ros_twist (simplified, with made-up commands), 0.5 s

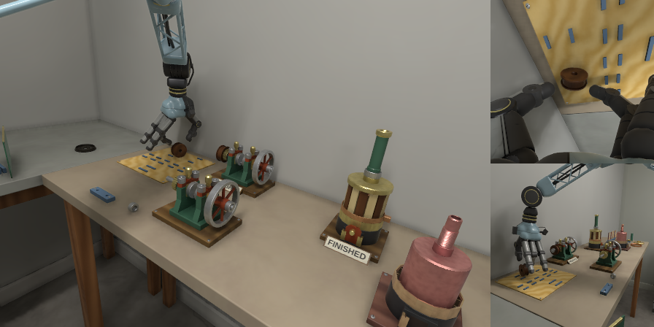R 908 151 932, 14 8 -99, -88 47 -9, 58, tips 0 -42 166, 30 125 157, 0 40 168, -30 123 158. Base. Camera 68 -464 1253, 87 35 -36, 40 -91 9

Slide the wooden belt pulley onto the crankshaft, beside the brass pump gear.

twist: {linear: {x: 0.000, y: 0.001, z: -0.081}, angular: {x: 0.02, y: -0.01, z: 0.00}}
gripper: {position: 0.053}
thumb: {thumb_x: 0.000, thumb_y: 0.007, thumb_z: -0.011}
index: {index_x: 0.000, index_y: 0.000, index_z: 0.000}
middle: {middle_x: 0.000, middle_y: -0.007, middle_z: -0.011}
ring: {ring_x: 0.000, ring_y: 0.000, ring_z: 0.000}
cmd_vel: {linear: {x: 0.000, y: 0.000}, angular: {z: 0.000}}
